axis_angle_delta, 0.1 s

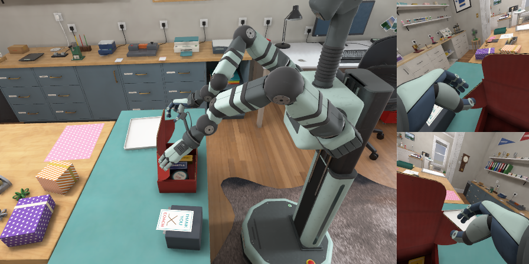R 620 -101 202, 49 26 -83, 70 -68 20, 27, tips 12 19 104, 20 59 105, 5 59 105, -8 34 55. L 620 167 200, 46 -31 -83, -61 -79 -4, 25, tips 13 -20 105, 18 -57 106, 3 -58 106, -10 -59 102. Base. Camera 488 782 788, 2 -80 -60, -100 1 -4

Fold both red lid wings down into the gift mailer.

right position: 0.6 0.4 -1.5; rotation: -0.08 0.86 -0.51 0.7; gripper: 2.0; thumb: 0.0 0.4 0.0; index: 0.0 -0.4 0.0; middle: 0.0 -0.5 0.0; ring: 0.0 0.0 0.0
left position: 0.6 -0.4 -1.4; rotation: -0.07 0.78 0.62 0.4; gripper: 1.5; thumb: 0.0 -0.5 0.0; index: 0.0 0.7 0.0; middle: 0.0 0.6 0.0; ring: 0.0 0.5 0.0
